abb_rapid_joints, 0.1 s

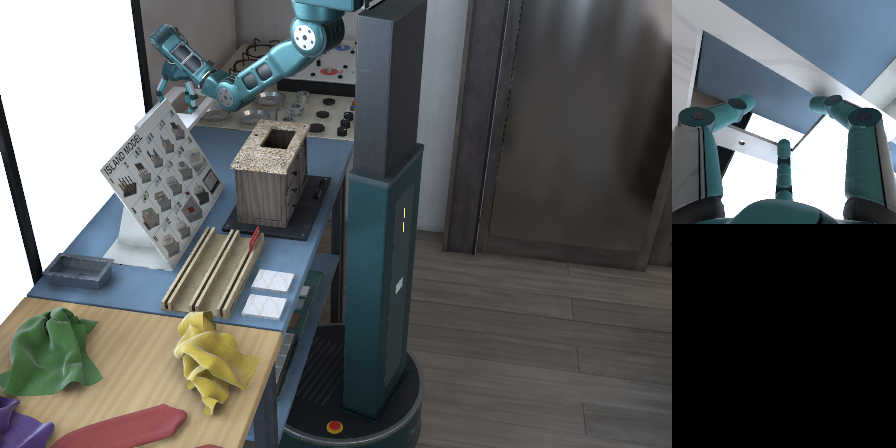R joints 5 44 76 -38 -102 -123, 604 -113 160, 1 0 -100, -24 97 0, 71, tips 0 -47 153, 37 21 152, -37 21 152. Torso joints 714. Base. Camera -771 1593 1120, 37 -75 -54, -89 -45 1
MoveAbsJ [5.0,44.5,75.9,-38.5,-101.8,-123.2], vmax, fine, tool0;
g_MoveTo 71.3;
Set_thumb [0.0,-47.1,152.7];
Set_index [36.9,21.3,152.2];
Set_middle [-36.5,21.1,152.1];
Set_torso [713.8];
Set_base [0.0,0.0,0.0];

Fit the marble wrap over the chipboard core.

MoveAbsJ [6.1,49.7,76.0,-39.3,-106.0,-126.7], vmax, fine, tool0;
g_MoveTo 136.0;
Set_thumb [0.0,-47.4,152.8];
Set_index [78.8,45.2,145.2];
Set_middle [-78.6,45.1,145.1];
Set_base [-0.2,0.0,0.0];
